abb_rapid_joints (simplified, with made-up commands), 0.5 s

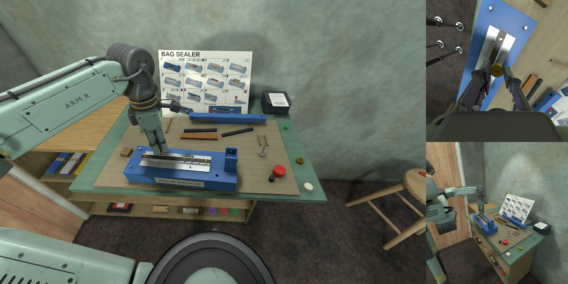R joints -86 111 74 117 -116 -94 -140, 594 153 137, 0 0 -100, 96 27 0, 25. Torso joints 610. Base. Camera 236 -3 519, 69 -2 -73, -4 -100 0
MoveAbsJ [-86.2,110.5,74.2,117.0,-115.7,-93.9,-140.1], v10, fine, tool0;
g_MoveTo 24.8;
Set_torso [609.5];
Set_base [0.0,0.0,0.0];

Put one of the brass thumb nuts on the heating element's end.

MoveAbsJ [-92.2,111.8,77.8,114.6,-115.1,-91.3,-154.9], v150, fine, tool0;
g_MoveTo 20.2;
Set_base [-0.2,0.1,0.0];
